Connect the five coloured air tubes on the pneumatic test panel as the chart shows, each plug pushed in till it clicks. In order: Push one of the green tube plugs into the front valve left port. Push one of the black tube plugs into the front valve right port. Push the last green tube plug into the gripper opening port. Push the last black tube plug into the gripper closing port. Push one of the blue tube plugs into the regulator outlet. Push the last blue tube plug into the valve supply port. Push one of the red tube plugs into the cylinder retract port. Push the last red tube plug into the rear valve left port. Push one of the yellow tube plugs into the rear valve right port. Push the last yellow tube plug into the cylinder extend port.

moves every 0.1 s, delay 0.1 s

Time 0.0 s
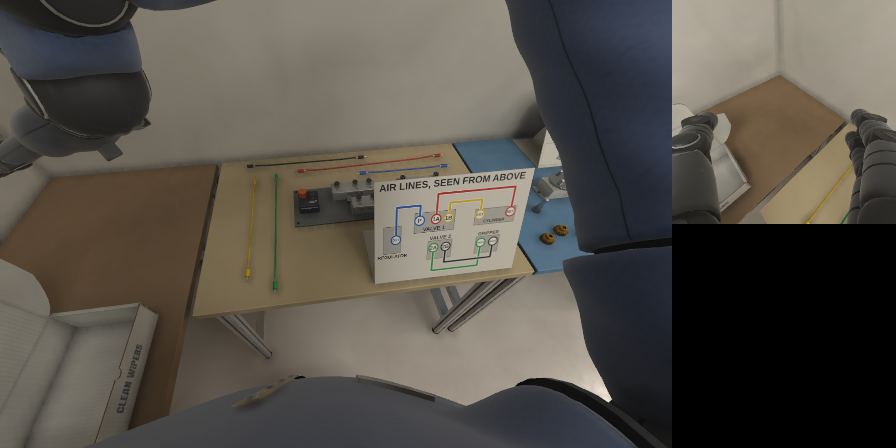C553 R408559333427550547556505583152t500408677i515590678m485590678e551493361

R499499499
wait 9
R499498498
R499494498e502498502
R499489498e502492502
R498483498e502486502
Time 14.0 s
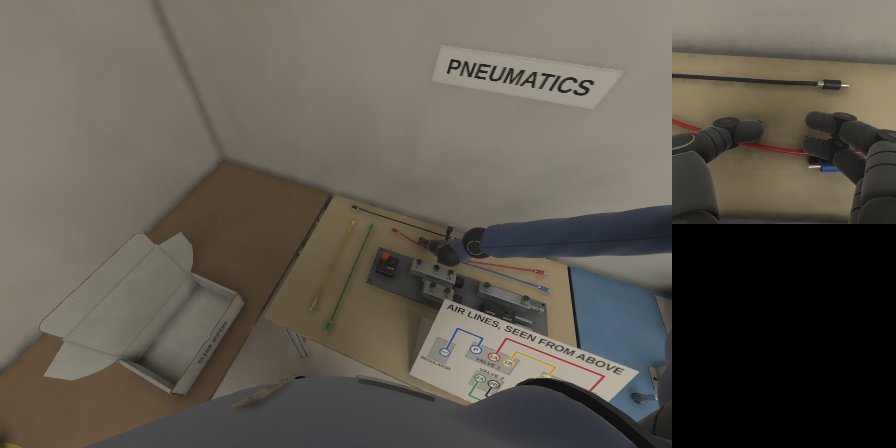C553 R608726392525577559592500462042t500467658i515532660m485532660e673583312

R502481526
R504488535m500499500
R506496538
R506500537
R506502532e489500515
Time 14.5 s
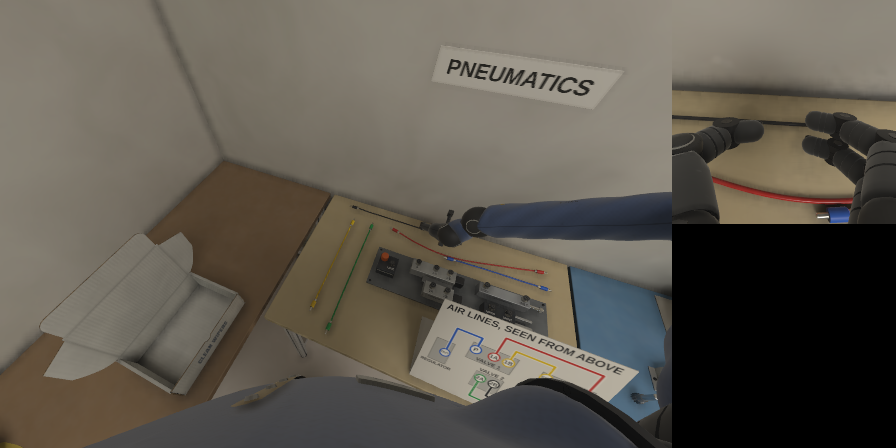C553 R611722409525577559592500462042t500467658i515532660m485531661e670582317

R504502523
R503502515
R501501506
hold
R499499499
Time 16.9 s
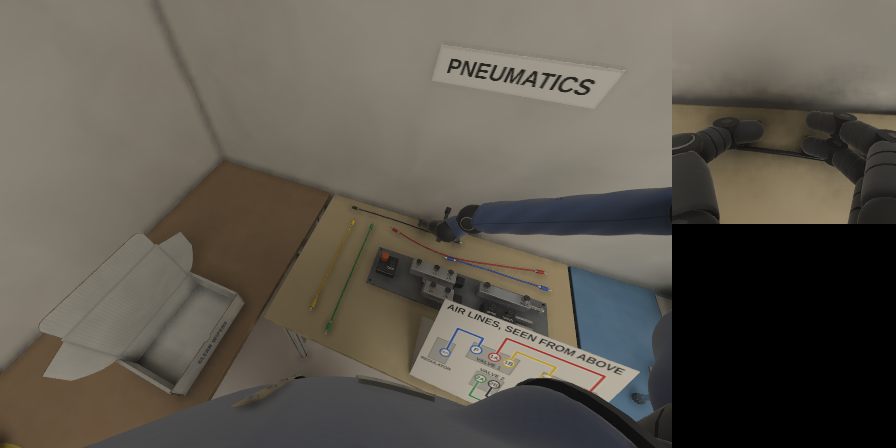C553 R611728411525577559592500462042t500467658i515532660m485531660e668584319

R494496485m500501500
R496491493m500501500
R495483499
R491477500
R491479500
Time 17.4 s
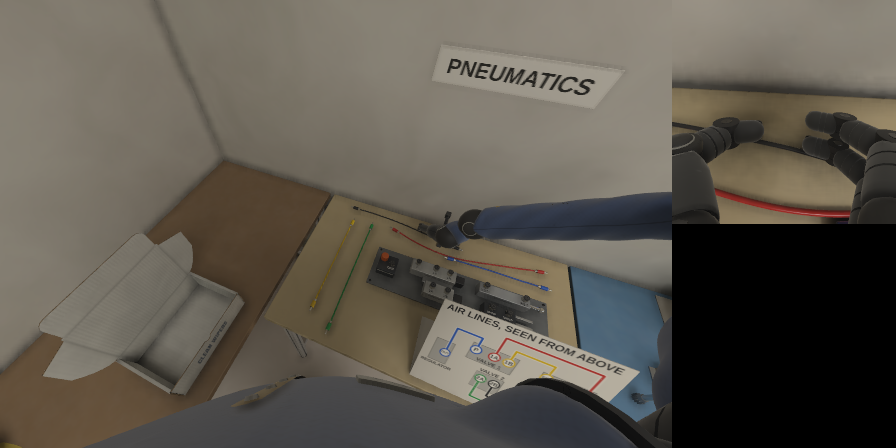C553 R609724407525576560592500462042t500467658i515532660m485532660e670582317

R494488500
R498495500
hold
hold
hold
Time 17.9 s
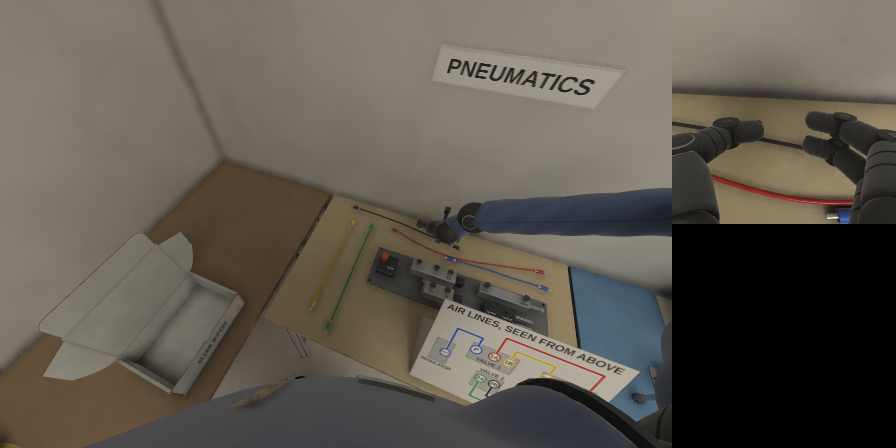C553 R607720407525577559592500462042t500467658i515532660m485532660e670581317

hold
hold
hold
hold
hold
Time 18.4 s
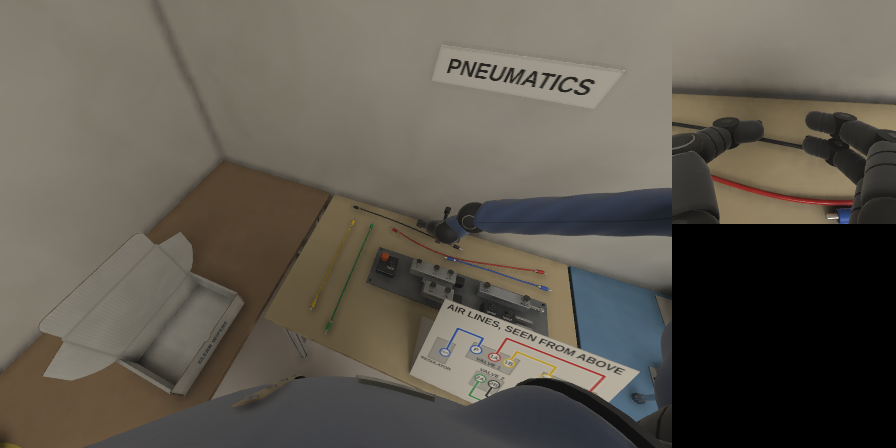C553 R607720407525577559592500462042t500467658i515532660m485532660e670581317

hold
hold
hold
hold
hold
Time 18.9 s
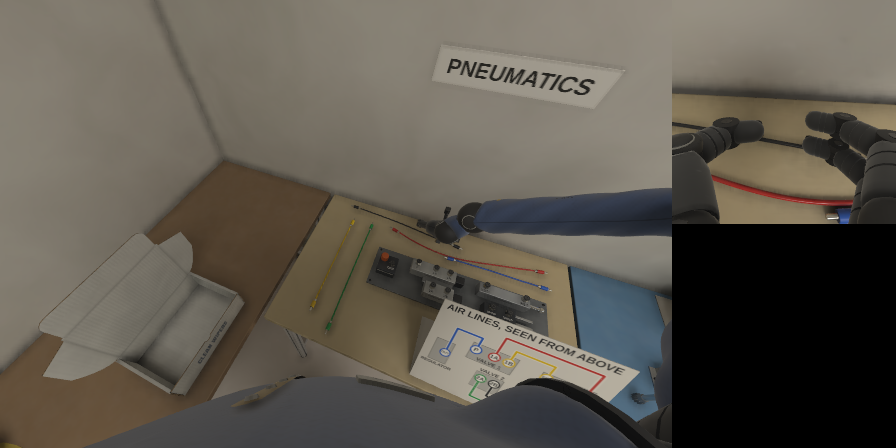C553 R607720407525577559592500462042t500467658i515532660m485532660e670581317

hold
hold
hold
hold
hold
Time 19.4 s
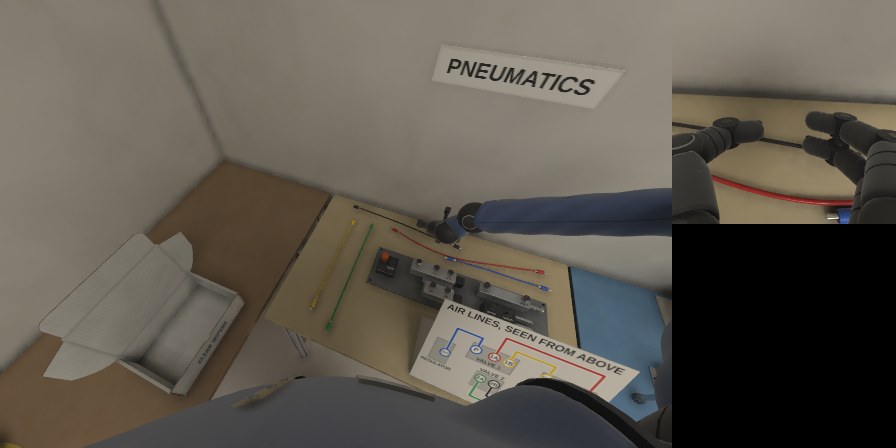C553 R607720407525577559592500462042t500467658i515532660m485532660e670581317

hold
R490491500497504501500
R480484501494510503500
R471486503493516505500
R467495503492520506500e462520535
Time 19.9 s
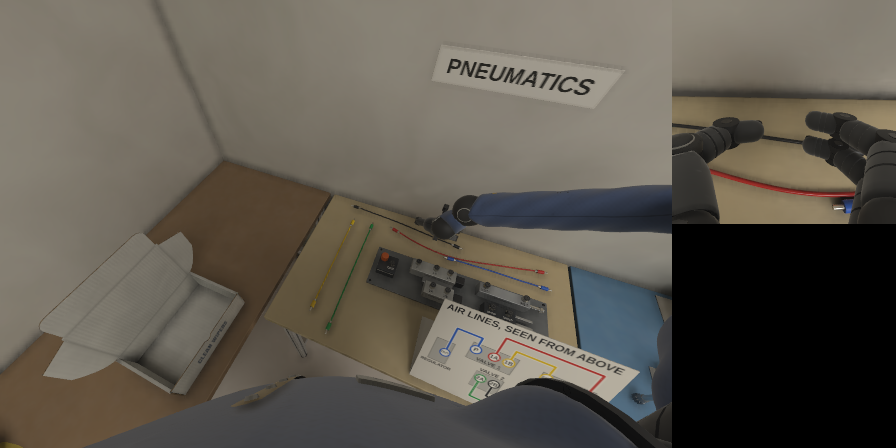C553 R602716408527580554589501454042t500467658i515532660m485532660e665585322

R466501502494524506500m500499500
R465502503497526507500
R467502502500526509500
R470499503502526510500
R473498502504526511500
